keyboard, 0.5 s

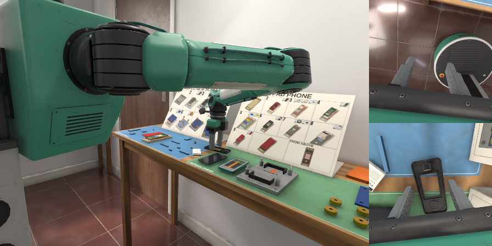R 147 284 880, 0 100 0, 59 0 81, 62. L -401 217 989, 0 100 -1, 70 0 -72, 56. Base. Camera 305, 1 21 98, 100 -3 0

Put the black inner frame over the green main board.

R> f6
